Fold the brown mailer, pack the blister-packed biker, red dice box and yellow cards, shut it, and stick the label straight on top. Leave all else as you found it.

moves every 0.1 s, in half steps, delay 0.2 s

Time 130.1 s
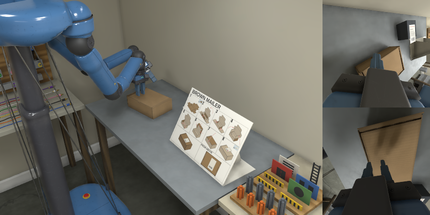C529 R454728696496600496575506566026e426685626 L476724731555576465512451413000e382682701

B496500503
B484501513
B468503525
B459504531
B461504530
B472503522
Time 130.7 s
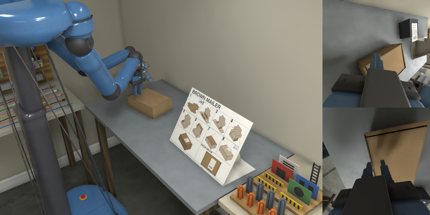C529 R444729696495600496571507570026e416685624 L464725732556576467517451414000e367682696

B488501509
R516510505499500502500
hold
hold
hold
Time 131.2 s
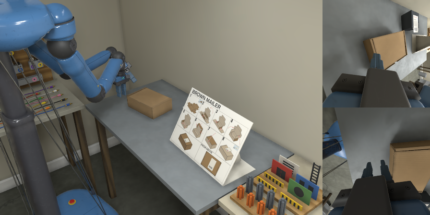C529 R428727693497600496567505574026e408685622 L446723730559576471520451415000e357682691

hold
hold
hold
hold
hold
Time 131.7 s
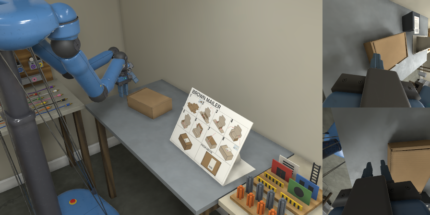C529 R429728694497600496567505574026e409685622 L447723731558576471520451415000e357682692

R527500465505502491500 L505498497499498502500 B500500500
R550498430509504482500 L505492491500498503500
R558498413513504477500 L504490488500498503500
R563496414514506476500 L507492488500496503500
R568500421513506474500 L512494492499496504500
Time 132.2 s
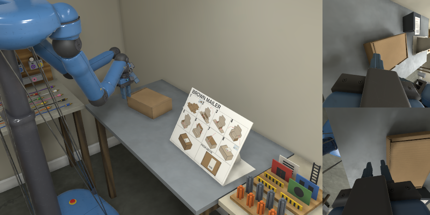C529 R435728688503600499569499573026e408689614 L449724731557576471522451416000e358682692

R570502425513506474500 L513496493499496504500
R570500425515508474500 L512496492499496504500
R568496424517508472500 L511494489501496506500
R570494425516508470500 L511490489501496506500
R571496426520510468500 L513490487499496504500
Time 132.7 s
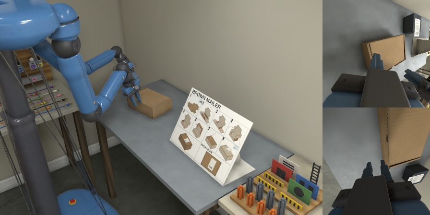C529 R454728665527596512569472566026e403697591 L452722728556578472527452417000e360681690

R576496430523510465500 L515492484499496507500
R582494435524512463500 L518492484499494507500
R587492451528514458500 L521488483499492507500
R587490467532516454500 L523488480500492510500
R580488492533518452500 L527486475499490512500
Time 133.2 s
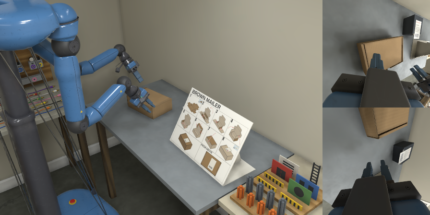C529 R477726644559576527560436549026e388697570 L456720724552582475535454418000e364679689

R570486517532518454500 L531484474499490512500
R556484539527516460500 L530484475500490510500
R547484553523514467500 L529484477501488511500
R548474561518514471500 L535480469500486513500
R551464561514514473500 L544474461500484516500
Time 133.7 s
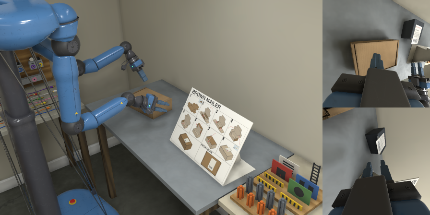C529 R495723645586540532535409522026e388697570 L463716718546586479545457422000e370676687

R556458539509512476500 L554478451501482518500
R557460512503508480500 L558484446500484516500
R537474499501504488500 L537490463501490508500
L511494486500496503500
hold
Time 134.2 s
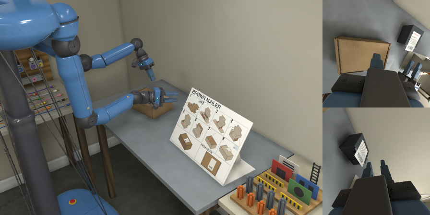C529 R510714657596515525513401508026e400697583 L476711706535593485562465430000e383667683

hold
hold
hold
R501502498
R500502500 L500502500
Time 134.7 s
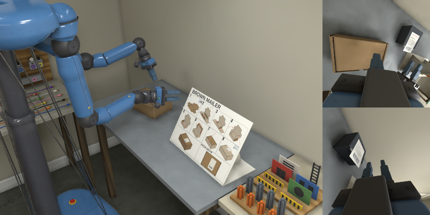C529 R511712657596514524512401508026e401697583 L478710705534593486564466431000e385666682

L499500502
hold
hold
hold
R498542496
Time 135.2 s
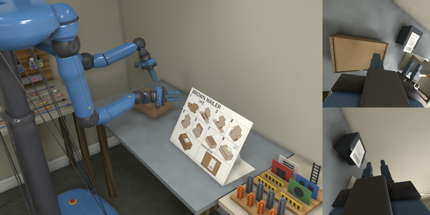C529 R511713657596514524512401508026e401697584 L478710705534593486564466431000e385666682

R498586496501500498500
R508598499
R522588505
R541556509
R551524513
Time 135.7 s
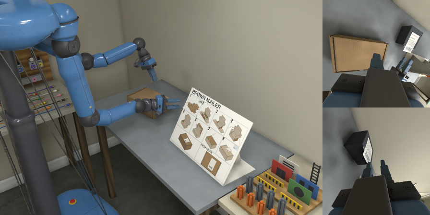C529 R512727656596513524511401507026e403697586 L478710705534593486564466431000e385666682

R541506509
R523502506
R509500502
hold
hold
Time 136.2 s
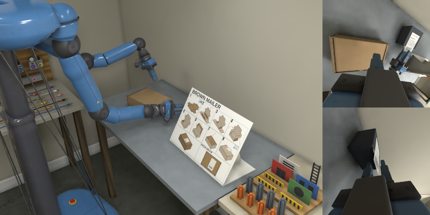C529 R522735659596513524511401507026e413694594 L478711705534593486564466431000e385666682

R500500500500500500493
hold
hold
R500498500
R500498500500500500493
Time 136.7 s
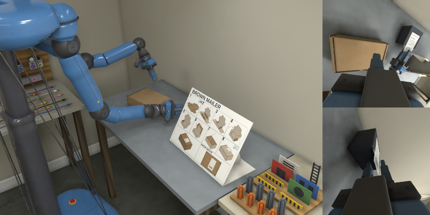C529 R522736659596513524511401507026e413694594 L478710705534593486564466431000e385666682

R500498500500500500493
R500498500500500500494
R498500499500500500495
R498500499
R500500500498500499497
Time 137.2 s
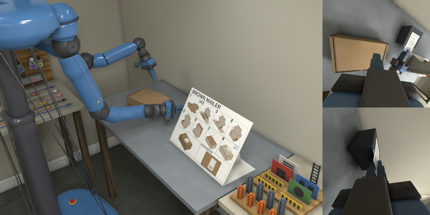C529 R522735659596513524511401507010e413694594 L478710705534593486564466431000e385666682

hold
hold
R500506500499500502500
hold
hold
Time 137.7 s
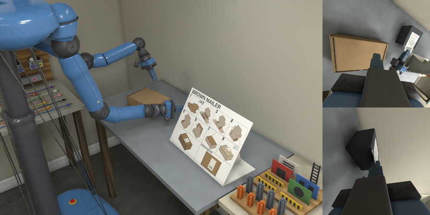C529 R522735659596512524510401507000e413694595 L478710705534593486564466431000e385666682

hold
R500492500
R497474500
R482442496
R465420493
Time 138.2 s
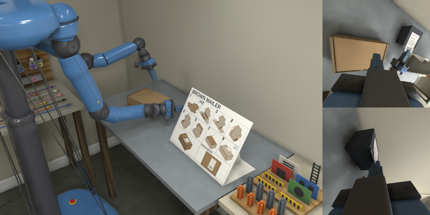C529 R522733659596512524511401508000e413695594 L478711705534593486564466431000e385666682

R456418501499498502500
R450434512498498503500
R443458527495498506500 L498498499
R436478539494496508500
R432484541495494506500 L497500500
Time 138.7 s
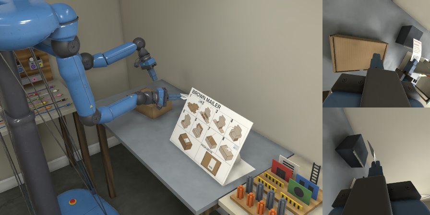C529 R509714661595516525514402510000e402697586 L478710705534593486564466431000e385666682

R430484537495494506500 L496498499
R429482535495494506500
R429480535495494506500 L497496498
R430484537493496505500
R431488539493496505500 L499498502
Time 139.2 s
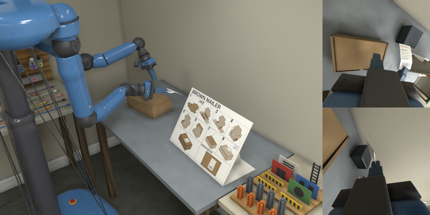C529 R492710671593523529519403515000e399697584 L477710705534593486564466431000e384666682

R431494539495494506500 L498496503
R431500542497494508500 L496494502
R432510543495494506500 L496496502
R434520545495494506500 L496498502
R444536542495496506500 L500504497
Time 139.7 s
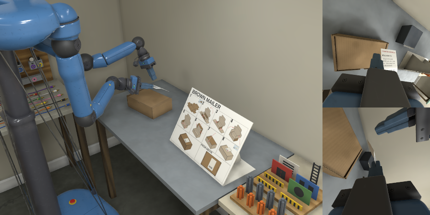C529 R472708682590530532524405521000e398697586 L476709705534593486564466431000e384667682

R456544536496496505500 L505510494
R474530520 L507508495
hold
R500500500
hold
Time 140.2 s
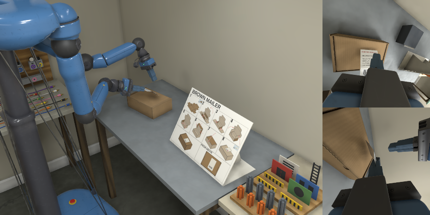C529 R461717690588534534527407525000e397697591 L477710704534593486564466431000e384667682

hold
hold
L498500499
R500498500
L498498499
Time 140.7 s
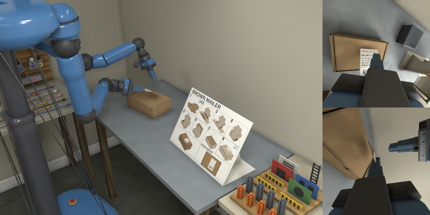C529 R461717690588534534527407525000e398697591 L477710704534593486564466431000e384667682

hold
hold
hold
R500524500499500502500 L503526502
R501548498 L506554505501502498500
R501558498 L508564506
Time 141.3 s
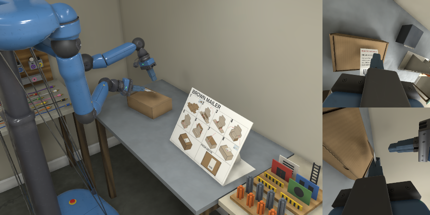C529 R461717690588534534527407525000e398697591 L477711704534593486564466431000e384667682

R500556500 L506562505
R500544500 L505558504
R498530499 L500556500
R498516499 L500546500
L500534500
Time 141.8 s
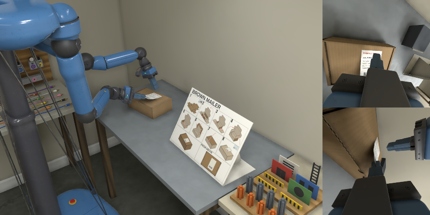C529 R461730690587535534527407526000e398697592 L478726705534593486563466430000e385666682

L500516500
R500498500500500503507
R500496500
R500496500500500500509 L498504499
R500496500
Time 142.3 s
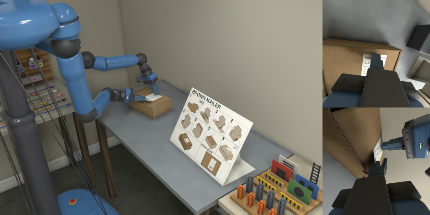C529 R461732690587536534528407526000e398696593 L479734705535593486563466430000e386664683

R497494498
R485490493
R469486488
R452478483
R449470475 L498500499499500502500
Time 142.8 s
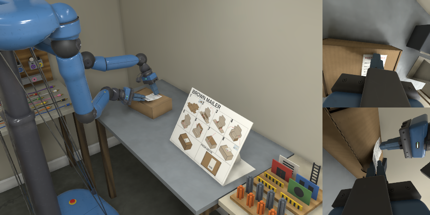C529 R458730689587536534528408526009e397697590 L478734705535593486563466430000e386664683

R477476449 L494490495493502505500
R510486423 L484480488490506510500
R524490412 L473486473486508514500
R526488416 L463500463486508517500
R519492441 L471514472490506513500
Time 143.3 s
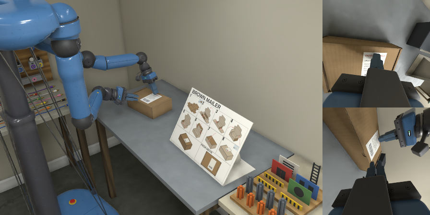C529 R453725675587536534528408526009e395698574 L476732703529593480563465431000e386663684

R509496469 L486520489
R503498490 L496516499501498498500
L499506502506496492500
L499504502509496489500
R500500500 L497502500510494490500
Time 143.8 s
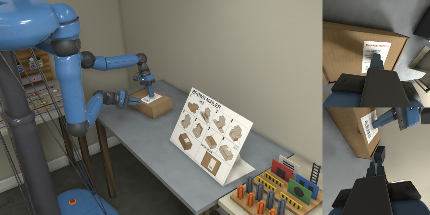C529 R456723664587536534528408526009e394697565 L471734698523594474563466431000e386665683

L494490495504498498500
L486480486495502506500
L471484472490504510500
L455502460489506511500
L466516468494504508500
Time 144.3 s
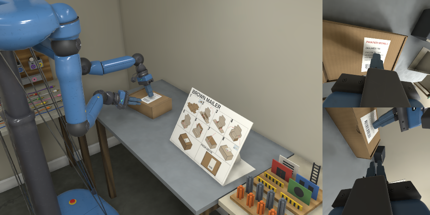C529 R456723664587536534528408526009e394697565 L469732697526594477564466431000e379673679

L484520488
L495514496504498495500
L500506500509496489500
L500504500511494489500
L500502500511494489500
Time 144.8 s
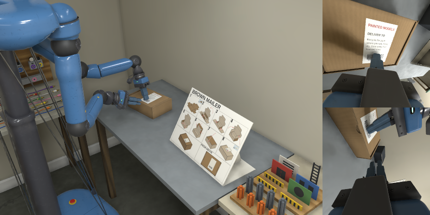C529 R456723664587536534528407526009e394697565 L463735691523594474563465431000e375676677

L500504500506496492500
hold
hold
hold
hold
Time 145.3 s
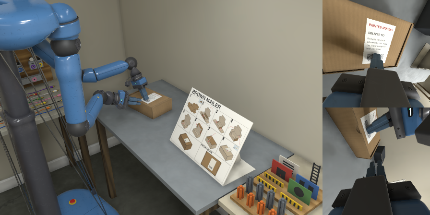C529 R456723664587536534528407526009e394697566 L463735691531593482563465431000e370681674

R500502500
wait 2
R503500500
hold
L502502501
L508490506501500498500
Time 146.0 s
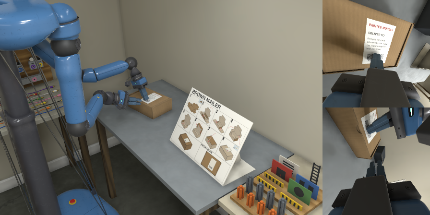C529 R456723664587536534528407526009e394697565 L463735691531593482563465431000e370681674

L519476515502498497500
L540476534502498497500
L556486552504498498500
L564498558505498497500
L559506554
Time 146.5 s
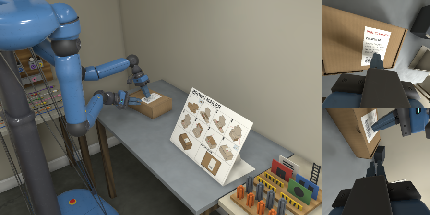C529 R456723664587536534528407526009e394697565 L469731697533593484563465431000e377675678

L535510533
L511510511501500498500
L500512503
L502510501
L502506501
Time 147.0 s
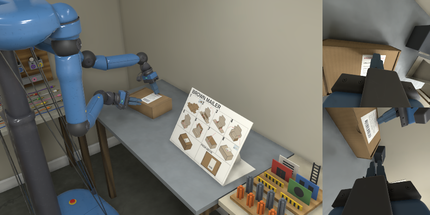C529 R457724664587536534528408526009e394697565 L479734706534593486563466431000e387663684

hold
hold
R502500501500500500540 L496472505500500500540
R500500500500500500540 L489440511500500500540
R499498502500500500540 L474434530500500500540
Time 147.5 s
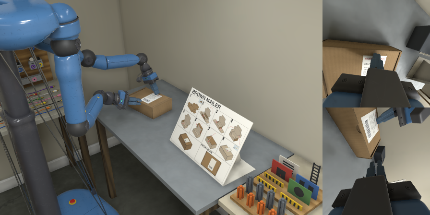C529 R456723664587536534528407526009e394697565 L479734706535593486563466431000e387662684

R497498500500500500540 L457444545500500500540
R498500499500500500536 L452450551500500500540
L452452551500500500528
R500500500 L453452552
L457454548
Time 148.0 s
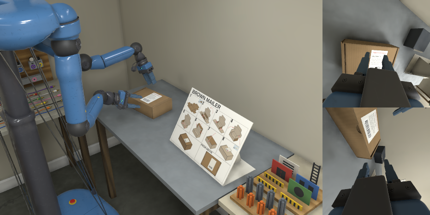C529 R456723664587536534528408526059e394697565 L470717717535593486563466430053e378670687

L472472529
hold
L500500500
hold
hold
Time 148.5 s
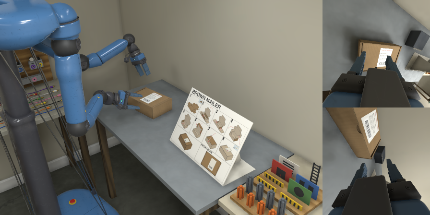C529 R456723664587536534528408526060e394697565 L462710725535593486563466430060e376670690

hold
hold
R497498500
hold
hold
hold
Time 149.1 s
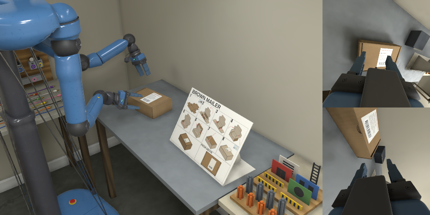C529 R456723664587536534528408526060e394697565 L462710725535593486563466430060e376670690

hold
hold
hold
hold
hold
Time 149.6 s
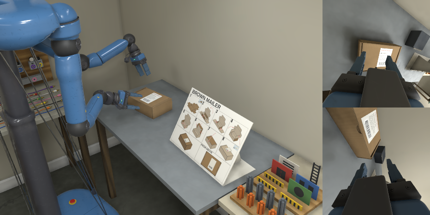C529 R456723664587536534528408526060e394697565 L462710725535593486563466430060e376670690

hold
hold
hold
hold
hold
